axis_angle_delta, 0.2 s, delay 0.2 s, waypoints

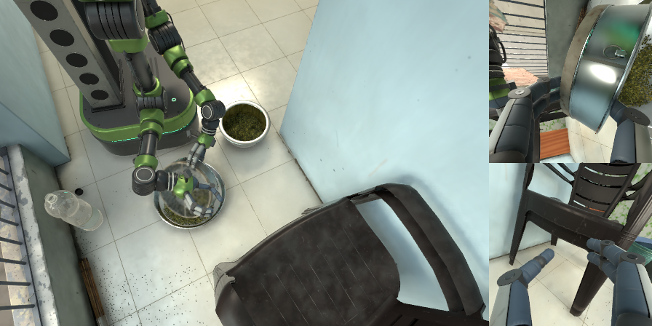R 232 -662 377, 70 -71 -5, -64 -66 39, 49, tips 0 -34 146, 12 33 146, -12 33 146. L 181 -439 218, -59 -77 -25, 17 19 -97, 41, tips 0 39 144, 12 -18 146, -12 -20 147. Camera 230 -930 1290, 13 39 -91, 97 -23 4

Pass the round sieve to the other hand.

right position: 0.6 0.9 1.4; rotation: 0.17 -0.87 -0.47 6.8; gripper: 4.9; thumb: 0.0 0.0 0.0; index: 0.0 0.0 0.0; middle: 0.0 0.0 0.0
left position: -1.3 -2.2 1.2; rotation: -0.51 0.86 -0.05 2.5; gripper: 0.0; thumb: 0.0 -2.0 -0.3; index: 0.0 2.9 -1.1; middle: 0.0 3.1 -1.3
